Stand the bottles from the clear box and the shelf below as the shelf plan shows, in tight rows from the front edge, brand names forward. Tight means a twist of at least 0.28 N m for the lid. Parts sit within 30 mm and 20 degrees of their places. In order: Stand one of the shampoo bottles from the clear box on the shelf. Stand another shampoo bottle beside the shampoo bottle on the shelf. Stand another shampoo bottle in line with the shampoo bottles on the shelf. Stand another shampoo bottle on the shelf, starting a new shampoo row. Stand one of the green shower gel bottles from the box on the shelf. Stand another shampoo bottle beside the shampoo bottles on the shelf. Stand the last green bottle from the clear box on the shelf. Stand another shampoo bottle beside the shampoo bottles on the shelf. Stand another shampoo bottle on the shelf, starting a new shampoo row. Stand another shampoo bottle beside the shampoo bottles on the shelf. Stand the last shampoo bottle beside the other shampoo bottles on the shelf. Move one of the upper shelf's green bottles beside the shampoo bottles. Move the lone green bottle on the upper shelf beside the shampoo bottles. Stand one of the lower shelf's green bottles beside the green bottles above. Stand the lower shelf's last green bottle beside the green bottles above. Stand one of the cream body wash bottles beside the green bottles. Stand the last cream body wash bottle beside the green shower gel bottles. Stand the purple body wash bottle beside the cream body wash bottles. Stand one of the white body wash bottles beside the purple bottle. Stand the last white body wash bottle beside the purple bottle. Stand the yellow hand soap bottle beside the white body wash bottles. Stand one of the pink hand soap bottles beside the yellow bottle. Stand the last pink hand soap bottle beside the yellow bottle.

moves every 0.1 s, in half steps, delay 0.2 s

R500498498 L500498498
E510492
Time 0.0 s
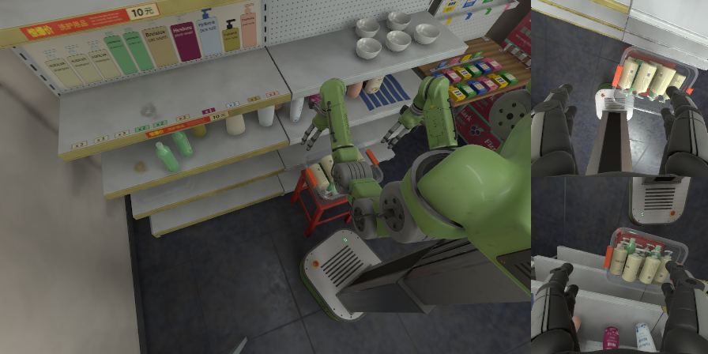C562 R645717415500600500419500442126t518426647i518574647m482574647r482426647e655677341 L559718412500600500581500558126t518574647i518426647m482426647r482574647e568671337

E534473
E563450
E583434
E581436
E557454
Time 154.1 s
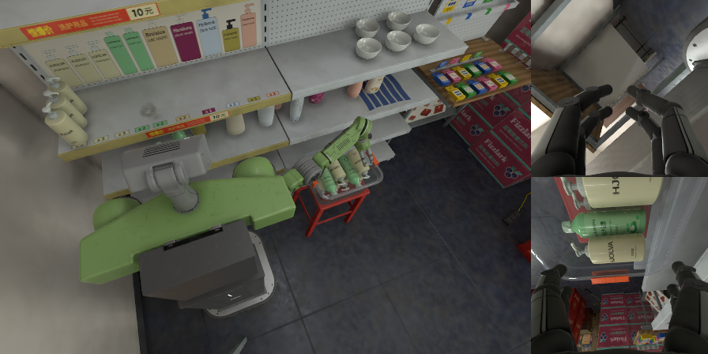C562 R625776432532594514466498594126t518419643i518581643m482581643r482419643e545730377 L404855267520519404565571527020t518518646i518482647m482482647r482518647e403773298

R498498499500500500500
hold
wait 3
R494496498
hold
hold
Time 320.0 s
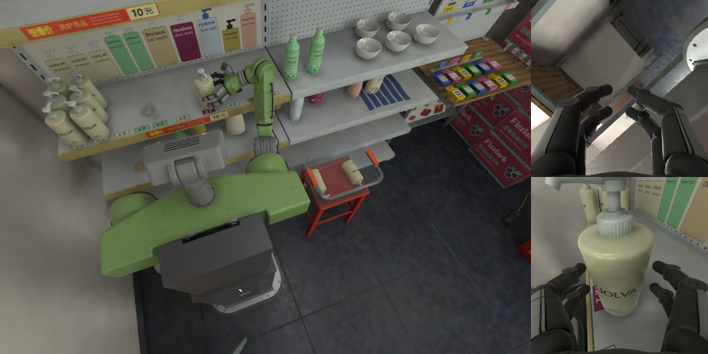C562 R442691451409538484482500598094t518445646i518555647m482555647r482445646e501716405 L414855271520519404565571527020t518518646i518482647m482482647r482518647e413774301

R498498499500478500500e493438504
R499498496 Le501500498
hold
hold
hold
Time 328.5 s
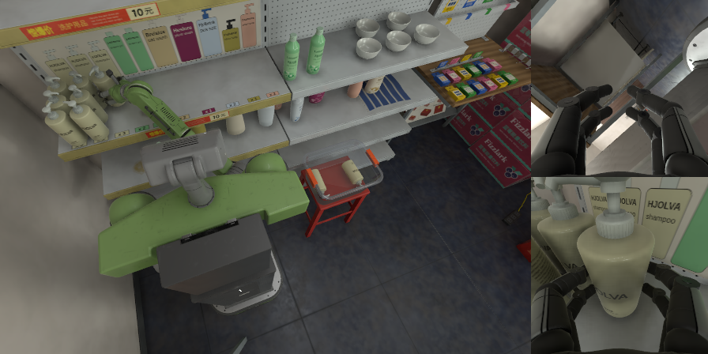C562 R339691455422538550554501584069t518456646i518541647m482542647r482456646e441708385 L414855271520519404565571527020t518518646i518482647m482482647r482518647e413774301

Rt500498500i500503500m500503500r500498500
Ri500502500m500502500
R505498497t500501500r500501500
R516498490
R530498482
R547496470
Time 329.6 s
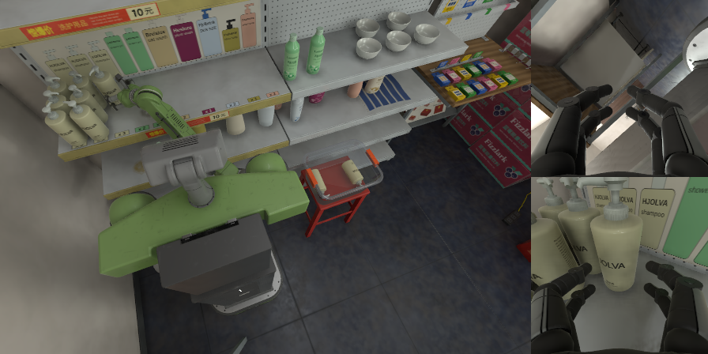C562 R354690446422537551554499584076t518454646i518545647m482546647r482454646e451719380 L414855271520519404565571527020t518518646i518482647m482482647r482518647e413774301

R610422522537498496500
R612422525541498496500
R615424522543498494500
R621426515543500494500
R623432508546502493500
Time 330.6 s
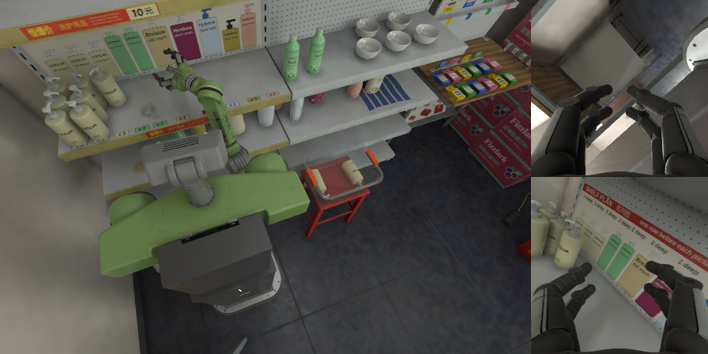C562 R415657450425502566551438560076t518454646i518545647m482546647r482454646e478728386 L414855271520519404565571527020t518518646i518482647m482482647r482518647e413774301

R638484493556518479500
R637496497555522477500
R636508505550528473500
R634516511544532471500
R636522513540534470500
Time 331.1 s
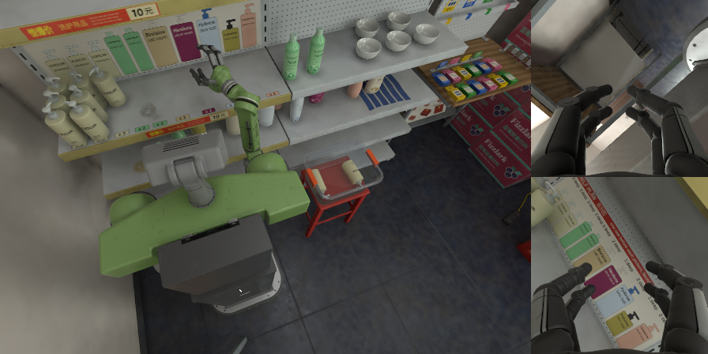C562 R450652448434481573542410515076t518454646i518545647m482546647r482454646e497739385 L414855271520519404565571527020t518518646i518482647m482482647r482518647e413774301

R633528515534536470500
R633532515530540469500
R631536514526542468500
R631538510521544465500
R627540507517544465500
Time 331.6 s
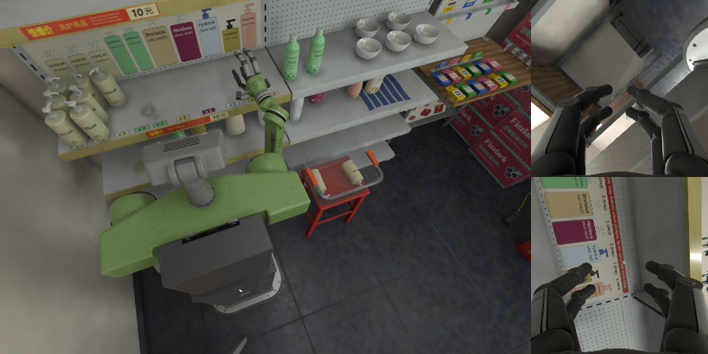C562 R485658452452472583513404475076t518454646i518545647m482546647r482454646e512751378 L414855271520519404565571527020t518518646i518482647m482482647r482518647e413774301

R589528504511530476500
R539512503505514491500
R506502502501504498500
R498500499
hold
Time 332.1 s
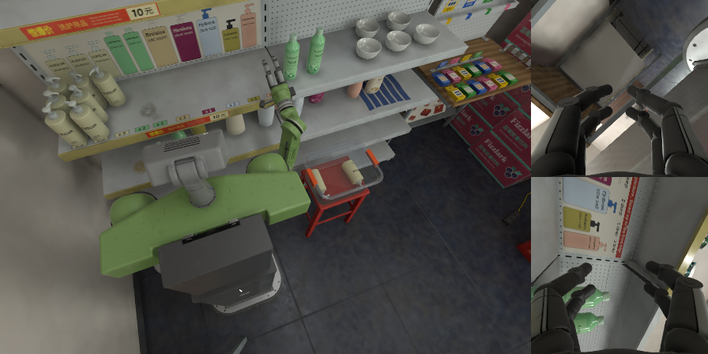C562 R507665454468471590486407465076t518454646i518545647m482546647r482454646e517756373 L414855271520519404565571527020t518518646i518482647m482482647r482518647e413774301

R504500499500502500500t500501500m500499500r500501500
R542514498502516488500
R591532496504532472500
R620546490505542462500
R625550485502544457500
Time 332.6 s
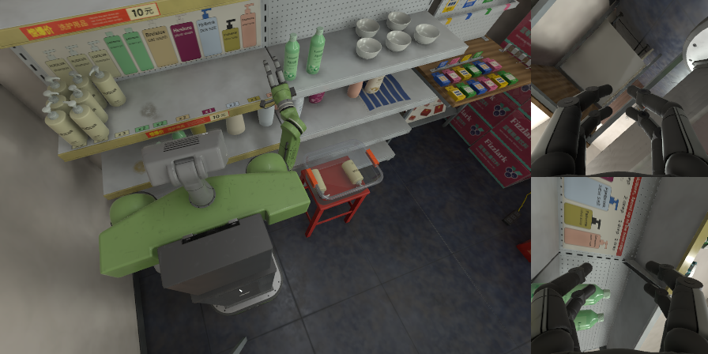C562 R513667454473472592478409466075t518454646i518545647m482545647r482455646e519757371 L414855271520519404565571527020t518518646i518482647m482482647r482518647e413774301

R622554482499544456500
R620556477495544455500
R616560474488544455500
R611562471485542454500
R608566466480540454500
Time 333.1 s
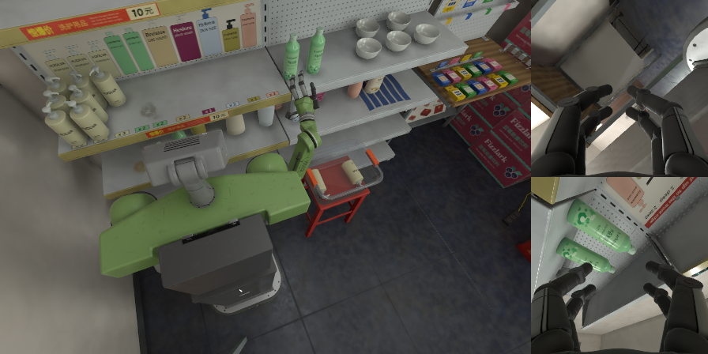C562 R546681450500478598434427483075t518454646i518545647m482545647r482455646e522764362 L414855271520519404565571527020t518518646i518482647m482482647r482518647e413774301

R605570464476538455500
R601574463471536456500
R595578462467532457500
R590582458463528458500
R587584459458526458500
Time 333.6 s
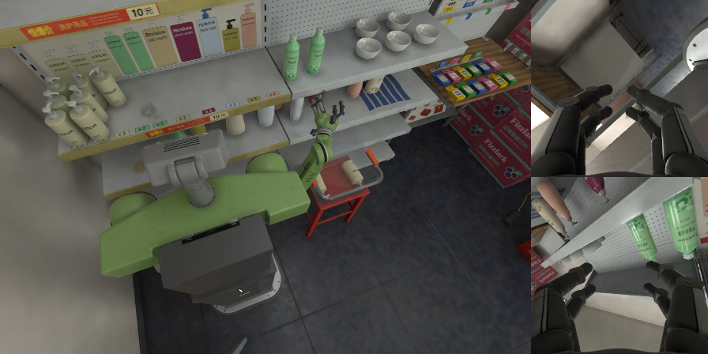C562 R574700441527493596411460522075t518454646i518545647m482545647r482455646e522768355 L414855271520519404565571527020t518518646i518482647m482482647r482518647e413774301

R581588460453520461500
R575590460451516462500
R570594460448512466500
R565596463447510469500
R558598465444504471500
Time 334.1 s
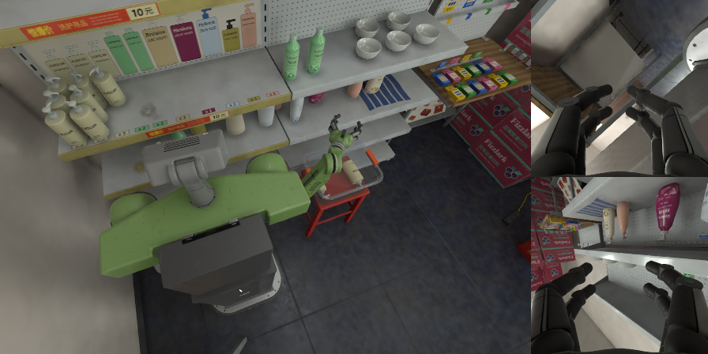C562 R597724430545517588411508544075t518454646i518545647m482545647r482455646e522770351 L414855271520519404565571527020t518518646i518482647m482482647r482518647e413774301

R552600465441500474500
R545596469442496478500
R539594474441492482500
R536592477439488486500
R530590482438486490500
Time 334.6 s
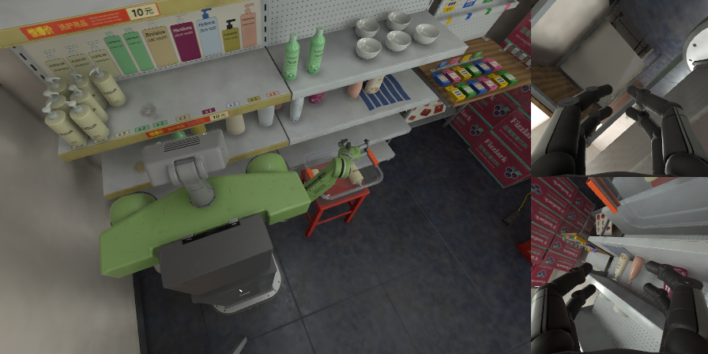C562 R611751421552546571418549529075t518454646i518545647m482545647r482455646e525770352 L414855271520519404565571527020t518518646i518482647m482482647r482518647e413774301

R523582486440484492500
R517574491442482493500
R512562493447482495500
R509548497455484497500
R504526499473490500500
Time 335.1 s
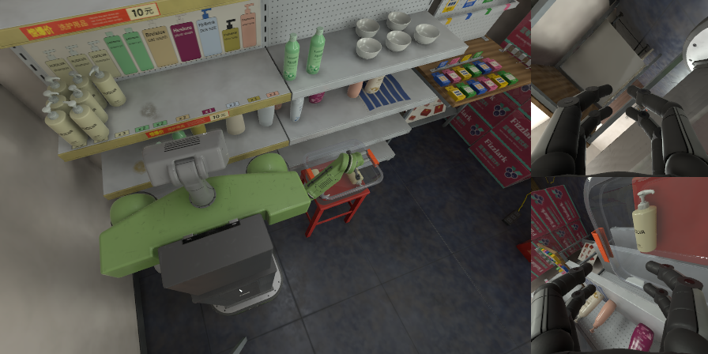C562 R618774416549574546421560486075t518454646i518545647m482545647r482455646e531768357 L414855271520519404565571527020t518518646i518482647m482482647r482518647e413774301

Re510508509
R497500497498500499500
hold
R498498499
hold
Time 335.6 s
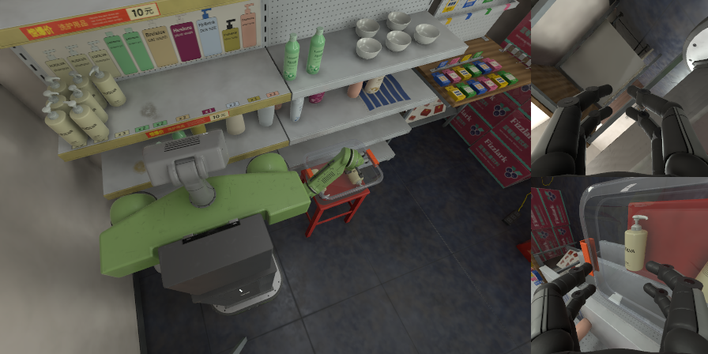C562 R619779416547581536423557471075t518454646i518545647m482545647r482455646e533768359 L414855271520519404565571527020t518518646i518482647m482482647r482518647e413774301

hold
hold
R498498501
hold
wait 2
R501524504501500498500
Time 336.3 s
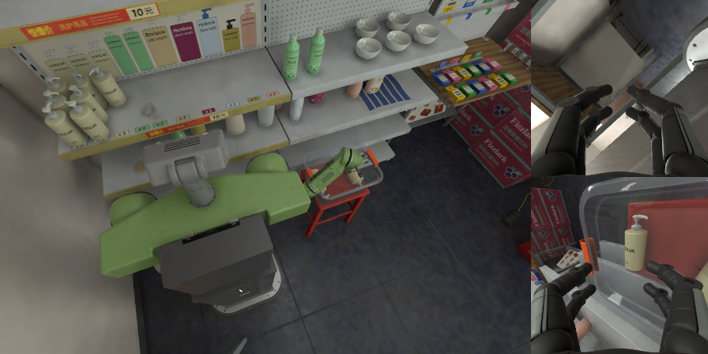C562 R619779416547581536423557471075t518454646i518545647m482545647r482455646e533768360 L414855271520519404565571527020t518518646i518482647m482482647r482518647e413774301

R502552513501500496500
R501578519502500494500
R502590521502500492500
R501598523504498493500
R503598524505498491500
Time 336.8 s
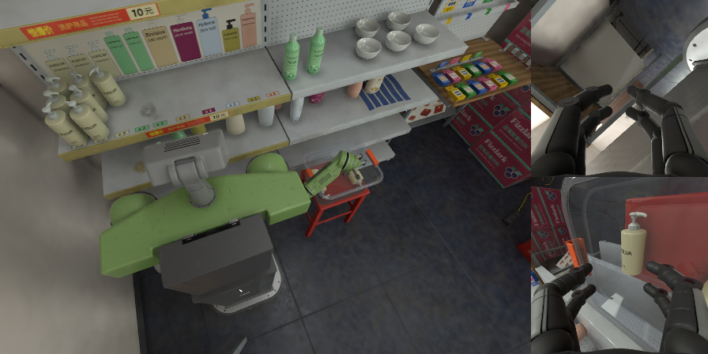C562 R620794420549579536425560472075t518454646i518545647m482545647r482455646e528771358 L414855271520519404565571527020t518518646i518482647m482482647r482518647e413774301

R510590524
R518580524502500494500
R526568526
R530558526
R529542521
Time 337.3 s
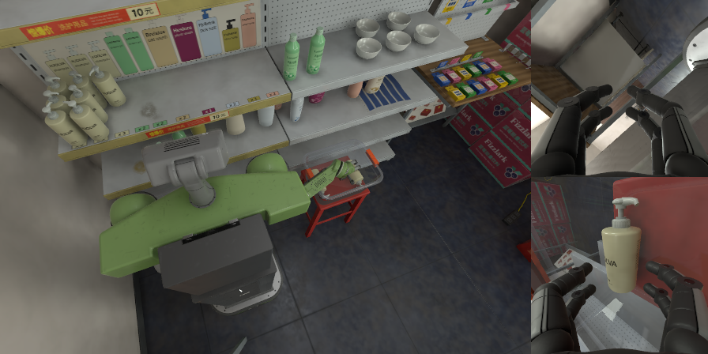C562 R624817426553576538428564472075t518454646i518545647m482545647r482455646e528772359 L414855271520519404565571527020t518518646i518482647m482482647r482518647e413774301

R524532518
R517522513
R510514507
R505506504
hold
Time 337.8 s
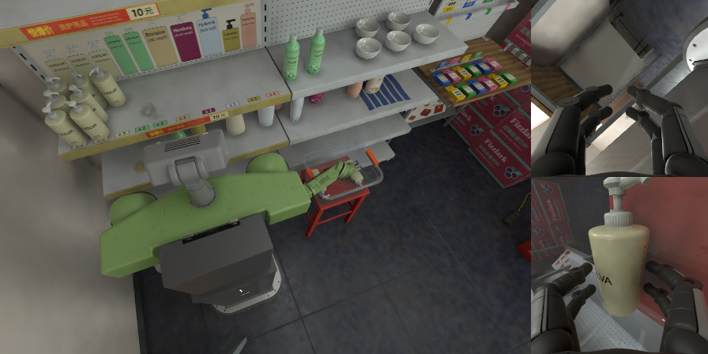C562 R630825431553576539428564473075t518455646i518545647m482545647r482455646e534769363 L414855271520519404565571527020t518518646i518482647m482482647r482518647e413774301

hold
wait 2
Rt500503500i500498500m500497500r500503500
Rt500505500i500495500m500495500r500505500
Rm500495500r500505500
Rt500501500i500501500m500501500r500505500
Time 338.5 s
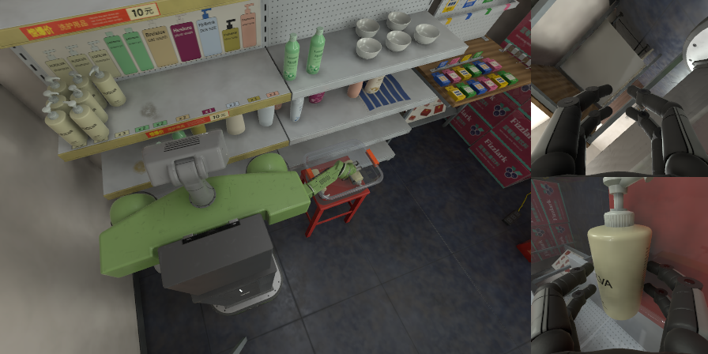C562 R630826431553576539428564473070t518458646i518544647m482543647r482457646e534769363 L414855271520519404565571527020t518518646i518482647m482482647r482518647e413774301

Rt500499500m500501500r500505500
Rt500501500i500499500m500499500r500501500
Rt500510499i500484498m500484498r500514498
Rt500520496i500470494m500470494r500527494
Rt500526494i500462490m500462490r500537489
Ri500463491
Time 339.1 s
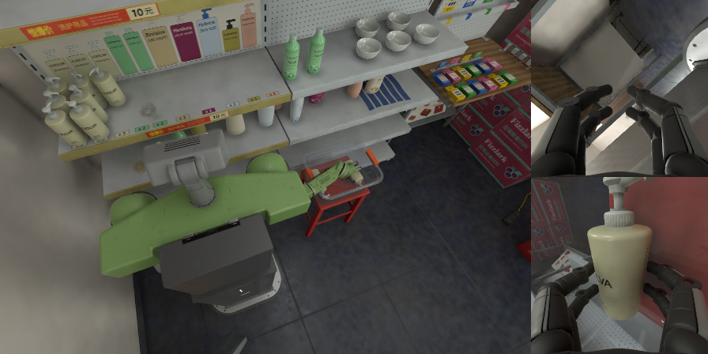C562 R630826431553576539428564473065t518461646i518542646m482541646r482462646e534769363 L414855271520519404565571527020t518518646i518482647m482482647r482518647e413774301

hold
Rr500535490
hold
R499496498
R495486496
R492470493
R490442493
R490418491
R492394493
